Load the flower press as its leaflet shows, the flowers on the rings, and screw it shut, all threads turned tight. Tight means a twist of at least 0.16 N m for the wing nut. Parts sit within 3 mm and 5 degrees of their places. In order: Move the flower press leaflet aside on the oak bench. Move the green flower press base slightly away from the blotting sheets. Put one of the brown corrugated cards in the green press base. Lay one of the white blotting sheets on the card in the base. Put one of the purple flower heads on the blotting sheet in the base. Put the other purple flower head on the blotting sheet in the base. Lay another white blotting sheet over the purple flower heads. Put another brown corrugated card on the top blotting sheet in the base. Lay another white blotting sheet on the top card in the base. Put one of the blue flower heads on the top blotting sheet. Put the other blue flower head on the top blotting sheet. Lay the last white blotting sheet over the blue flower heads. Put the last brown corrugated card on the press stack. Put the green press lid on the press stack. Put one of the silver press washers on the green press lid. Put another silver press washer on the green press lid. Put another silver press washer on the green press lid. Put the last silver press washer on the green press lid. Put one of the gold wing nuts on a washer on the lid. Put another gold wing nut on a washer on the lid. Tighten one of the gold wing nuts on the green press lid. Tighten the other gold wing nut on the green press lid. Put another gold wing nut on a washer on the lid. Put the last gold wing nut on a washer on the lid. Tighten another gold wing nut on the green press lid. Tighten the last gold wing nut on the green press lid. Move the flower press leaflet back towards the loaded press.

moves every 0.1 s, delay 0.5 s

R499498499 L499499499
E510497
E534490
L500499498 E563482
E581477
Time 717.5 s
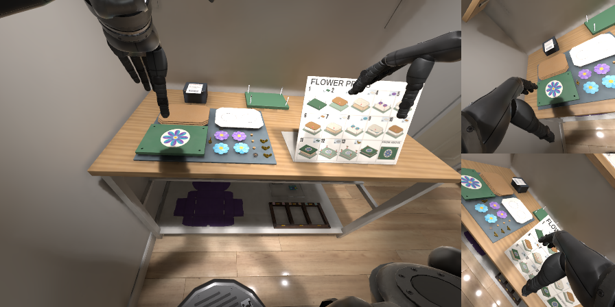C546 R590539337500600500463500593096t515488623i521606624m504606625r487607622l472604602e633544269 L468542329500600500537500407096t515512623i521394624m504394625r487393622l472396602e413516264 E478536

E577478
E553485
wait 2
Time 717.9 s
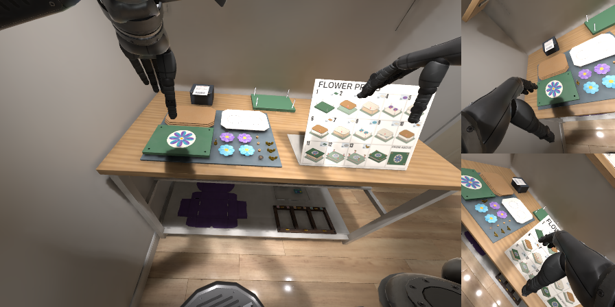C545 R597540331500600500469500595096t515488623i521606624m504606625r487607622l472604602e635544261 L475542331500600500531500405096t515512623i521394624m504394625r487393622l472396602e415516270 E482535

hold
hold
hold
hold
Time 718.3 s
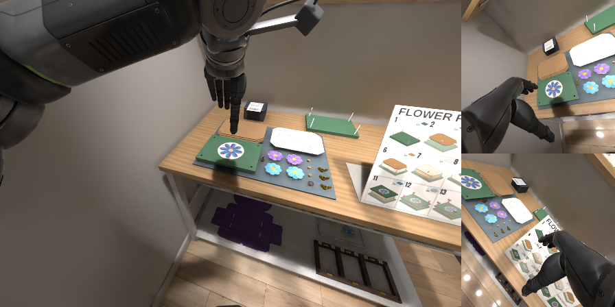C541 R622541300500600500498500600096t515488623i521606624m504606625r487607622l472604602e638546221 L505544334500600500502500400096t515512623i521394624m504394625r487393622l472396602e430518292 E499530

R499494499t500503501i500497501m500497500r500497500l500498501
R499489499t500508501i500492501m500491500r500491500l500494503
R499481498t500512501i500489501m500488500r500488500l500492504
R499475499t500512500i500488500m500488500r500488500
R498471499t500511500i500489500m500488500r500488500l501495502
R498472499t500512500i500489500m500488500r500488500l501492503
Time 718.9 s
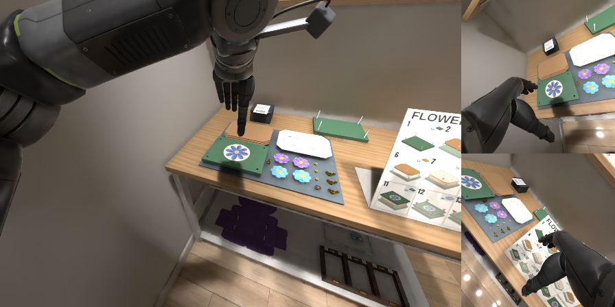C541 R623541297500600500500500600096t515488623i521606624m504606625r487607622l472604602e638546218 L507544334500600500500500400096t515512623i521394624m504394625r487393622l472396602e432518294 E500530

R499477499t500513500i500489500m500488500r500488500l500488502
R499484499t500512500i500489500m500488500r500488500l500485502
R499491499t500510500i500488500m500488500r500489500l500487500 L499499499
Rt500508500i500495500m500495500r500495500l500495500
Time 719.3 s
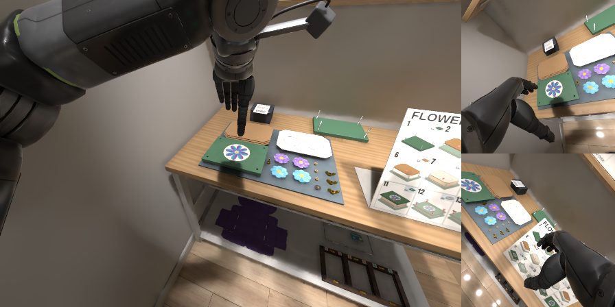C541 R623534297500600499500501600074t515502624i521591626m504592625r488592622l472596606e636537215 L507544334500600500500500400096t515512623i521394624m504394625r487393622l472396602e432518294 E500530

R499498499t500502500i500496500m500496500r500497500l500496500
Rt500499500m500499500l500497500
Rt500506499i500494499m500497499l500497500
Rt500502500i500499500m500499500r500499500
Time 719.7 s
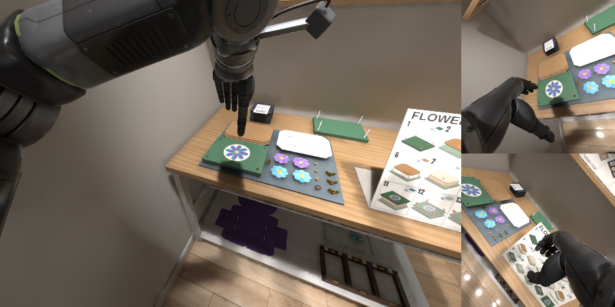C541 R623526297500600500500500600044t515517624i521577626m504576625r488576622l472580609e633527214 L507544334500600500500500400096t515512623i521394624m504394625r487393622l472396602e432518294 E500530

Rt500506499i500497499m500498500
Rt500499500i500502500m500501500
Rm500501500
R498498498
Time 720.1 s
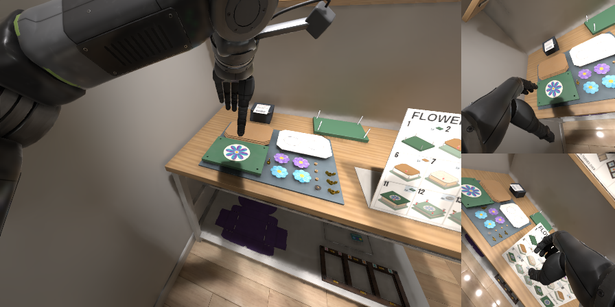C541 R623526297500600500500500600035t515521624i521571626m504571625r488572622l472574609e632526214 L507544334500600500500500400096t515512623i521394624m504394625r487393622l472396602e432518294 E500530

hold
hold
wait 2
R499499498
R501502497
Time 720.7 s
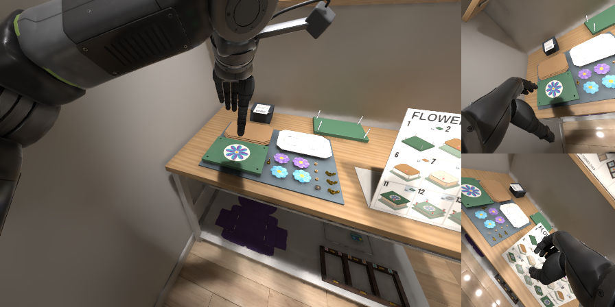C541 R623526297500600500500500600031t515524624i521570625m504570625r488571622l472573609e632526214 L507544334500600500500500400096t515512623i521394624m504394625r487393622l472396602e432518294 E500530

R504506497500501502500
R507511496500501503500
R508515496500500504500e508523501
R507519497500499504500e508526501
R504522500500499504500e508528504
R500524503500498504500e508531509
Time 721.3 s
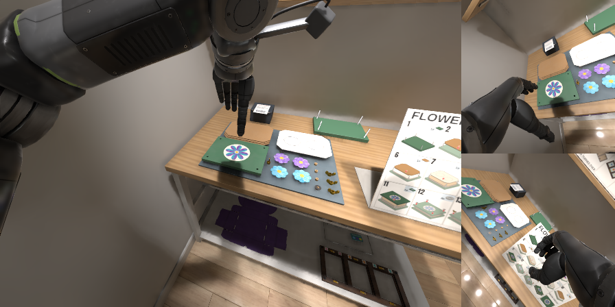C541 R623526296500600500500500600031t515524624i521570625m504570625r488571622l472573609e633527213 L507544334500600500500500400096t515512623i521394624m504394625r487393622l472396602e432518294 E500530

R495525507500496504500e508534515
R490523511499494503500e506531520
R484520515499493501500e505527526
R479516517500492500500
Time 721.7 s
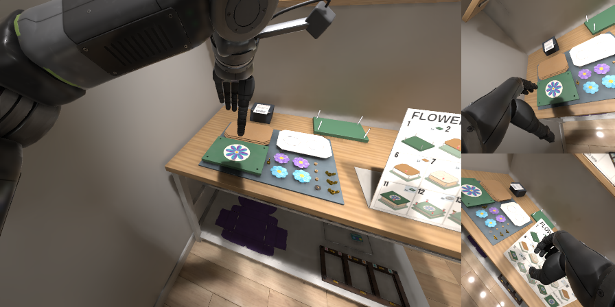C541 R626532295495600500500500600031t515524624i521570625m504570625r488571622l472573609e635535214 L507544334500600500500500400096t515512623i521394624m504394625r487393622l472396602e432518294 E500530

R475510518501491499500e501521533
R473506518501491497500e499518536
R471502518501491496500e497508533
R472499516501491495500e497502527
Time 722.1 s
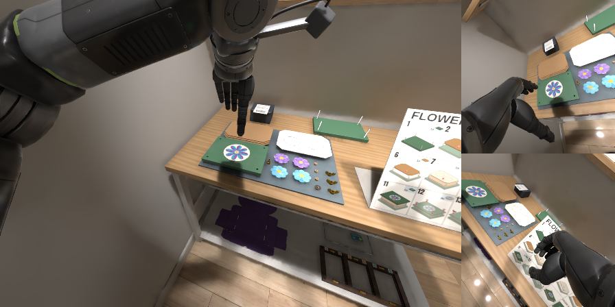C541 R625542298489599499495500600031t515524624i521570625m504570625r488571622l472573609e638548219 L507544334500600500500500400096t515512623i521394624m504394625r487393622l472396602e431518294 E500530

R475496513501492495500e496499524
R478495510502494495500e496499521
R482494507502496496500e496496516
R488496503501497497500
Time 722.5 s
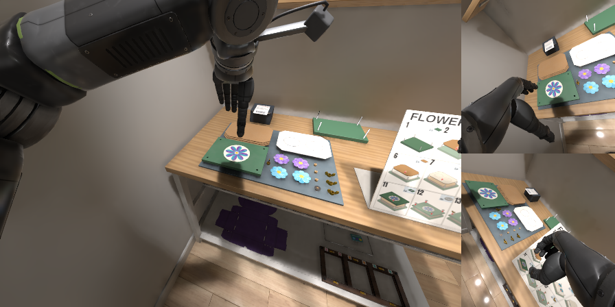C540 R617549306490600498484500599031t515524624i521570625m504570625r488571622l472573609e639557232 L507544334500600500500500400096t515512623i521394624m504394625r487393622l472396602e431518294 E500530

hold
hold
R499499499
hold
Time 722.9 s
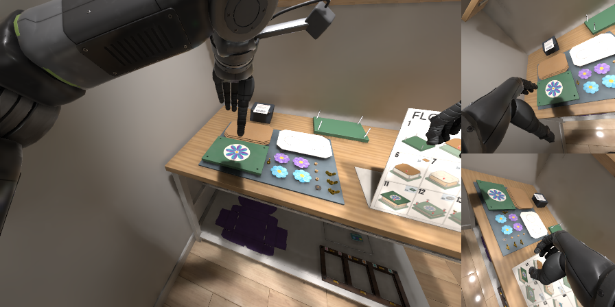C541 R607547311498600499473500596031t515524624i521570625m504570625r488571622l472573609e637556242 L507544333500600500500500400096t515512623i521394624m504394625r487393622l472396602e432518293 E500530

hold
R496497504500501500500
R493495510499502500500
R488493520497503500500
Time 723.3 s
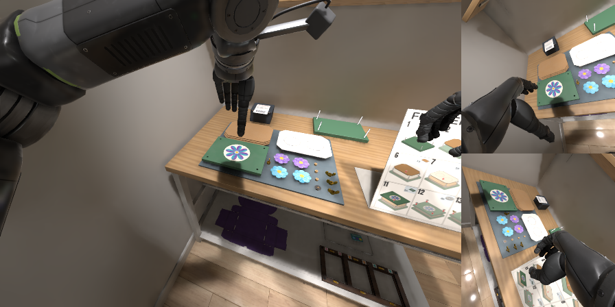C541 R604547312500600500471500596031t515524624i521570625m504570625r488571622l472573609e636556245 L507544333500600500500500400096t515512623i521394624m504394625r487393622l472396602e432518293 E500530

R484492528496504499500e486490536
R479491536495505499500e483483537
R477489540495506498500e480475536
R476487543495506499500e475471538
R475487545495506499500e473469534
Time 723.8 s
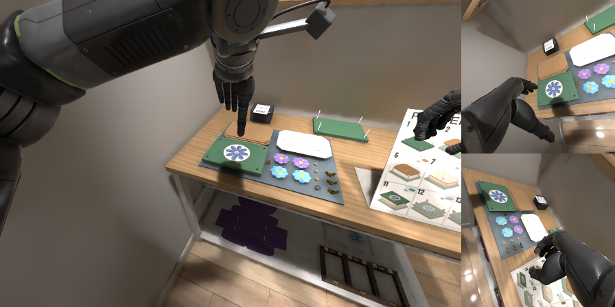C541 R603546314500600499472501596031t515524624i521570625m504570625r488571622l472573609e635556248 L507544334500600500500500400096t515512623i521394624m504394625r487393622l472396602e432518294 E500530

R475487545495507499500e468471535
R476489544495507498500e464474535
R478489540495506498500e461479534
R482491533496505499500e464482526
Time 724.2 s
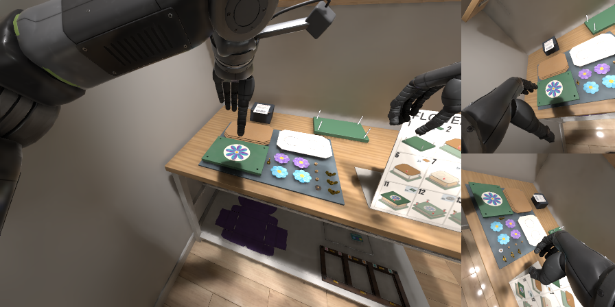C541 R596543327501600492478508597031t515524624i521570625m504570625r488571622l472573609e629550262 L507544333500600500500500400096t515512623i521394624m504394625r487393622l472396602e432518293 E500530

R486493523
R491495515499502500500
R495497507
R498498503500501499500
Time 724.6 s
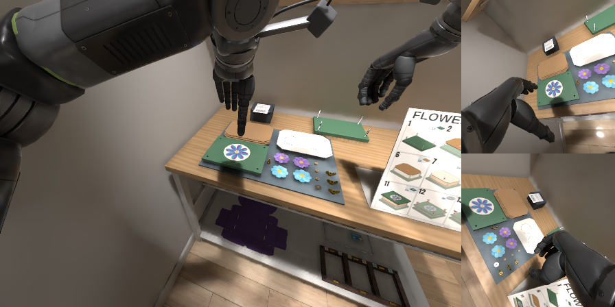C541 R587538345501599484487516598031t515524624i521570625m504570625r488571622l472573609e616538277 L507543333500600500500500400096t515512623i521394624m504394625r487393622l472396602e432518293 E500530

R499499500
hold
hold
B502497496
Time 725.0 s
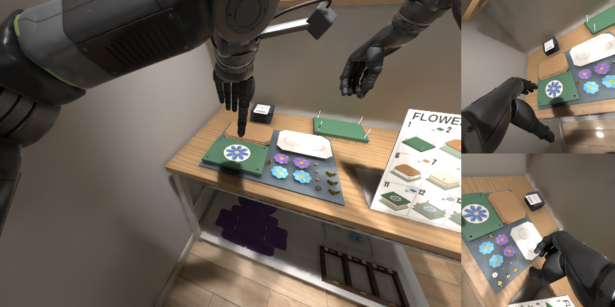C541 R582536355501598479492521598031t515524624i521570625m504570625r488571622l472573609e605532285 L507544333500600500500500400096t515512623i521394624m504394625r487393622l472396602e432518293 E500530

B506487486
B512473471
B517460456
B521450444
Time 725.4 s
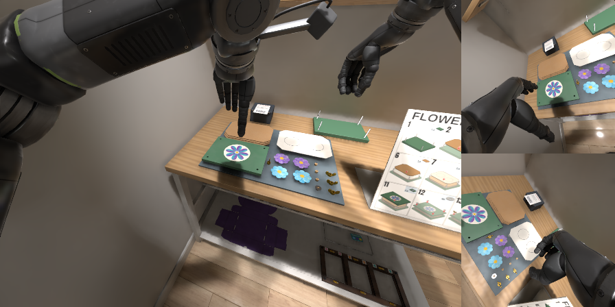C541 R582536356502598479493521598031t515524624i521570625m504570625r488571622l472573609e604532285 L507544333500600500500500400096t515512623i521394624m504394625r487393622l472396602e432518293 E500530

R505501500 B523444438
B523442437
B522445440
B519454448
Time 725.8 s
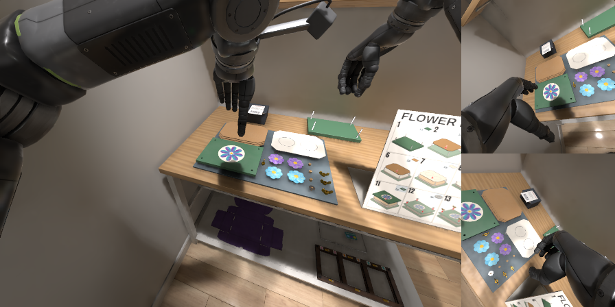C540 R582535356503598480493521598032t515524624i521570625m504570625r488571622l472573609e606532286 L507544334501600500500500400096t515512623i521394624m504394625r487393622l472396602e435518294 E500530

B515465459
B510477474
hold
hold
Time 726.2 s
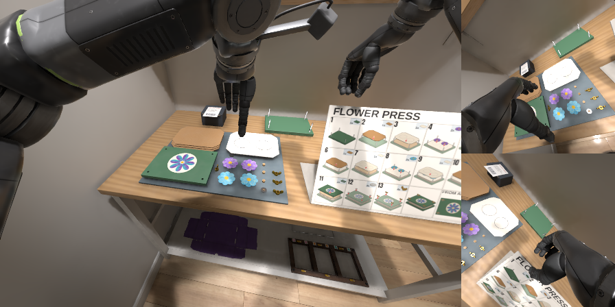C541 R582536356501598479493521598032t515524624i521570625m504570625r488571622l472573609e603532285 L507544333500600500500500400096t515512623i521394624m504394625r487393622l472396602e432518292 E500530

hold
hold
hold
hold
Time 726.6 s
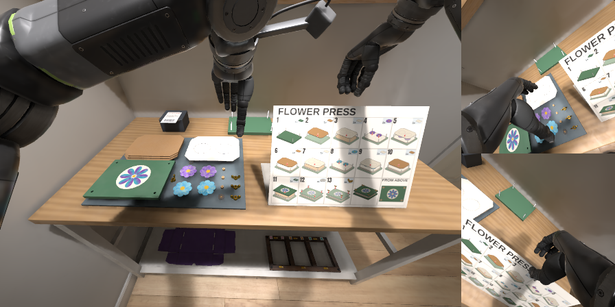C541 R580536356501598479493521598032t515524624i521570625m504570625r488571622l472573609e602531285 L506544333499600500500500400096t515512623i521394624m504394625r487393622l472396602e429518292 E500530

hold
hold
hold
hold
